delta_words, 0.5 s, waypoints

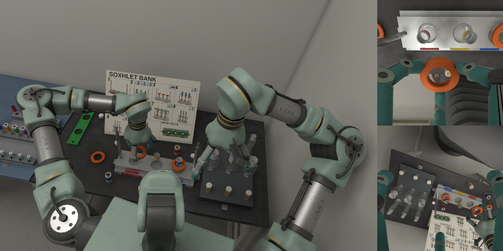R 136 577 410, 0 100 0, -95 0 31, 142, tips 0 -82 147, 71 41 147, -71 41 147. L -106 828 602, -1 100 0, 93 1 36, 55, tips 0 35 146, 31 -18 146, -31 -18 146. Base. Camera 1008, 8 74 67, 99 -10 0

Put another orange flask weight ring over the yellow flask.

R right 0 tipaway 0 L right 66 down 40 away 36 tipaway 0 close 15t500493498i490506497m511506497 B500500500
